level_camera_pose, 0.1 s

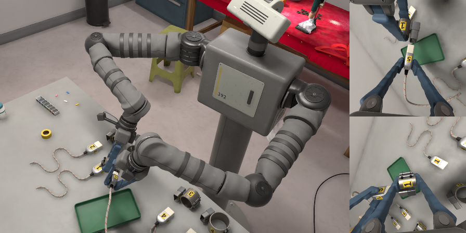R -154 1017 799, -36 87 -34, -2 36 93, 38. L -124 987 697, -49 87 12, 85 50 -18, 21. Camera 1956, 6 69 72, 100 -8 0
R462754450464587466498536593038 L469747424451587512585550482021

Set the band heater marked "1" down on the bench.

R461753448463585463498540592000 L470746424453587514585549482000
